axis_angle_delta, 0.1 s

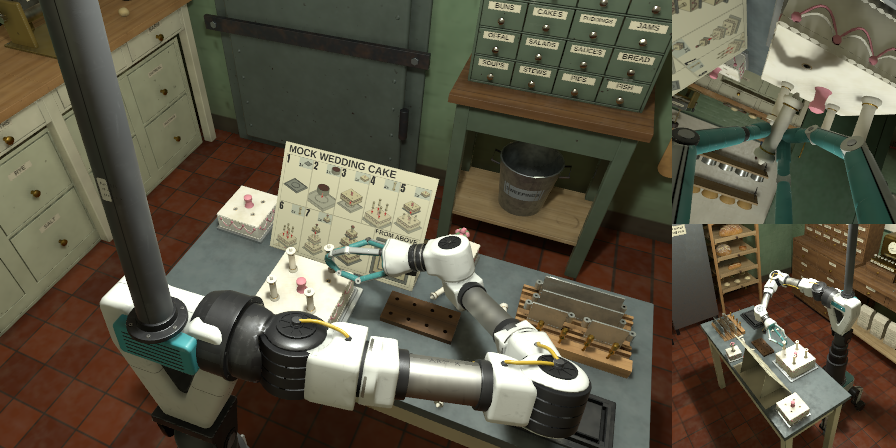R 430 -118 177, -1 94 -35, -99 2 10, 7, tips 0 -22 198, 4 2 200, -4 2 200. Base. Camera -327 -438 1098, 66 26 -70, 35 -94 -3

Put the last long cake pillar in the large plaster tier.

position: -0.5 0.6 -2.5; rotation: 0.70 -0.70 0.12 8.4; gripper: 2.1; thumb: 0.0 1.5 -0.4; index: -2.2 -1.2 -1.2; middle: 2.2 -1.2 -1.2
base: 0.0 0.0 0.0
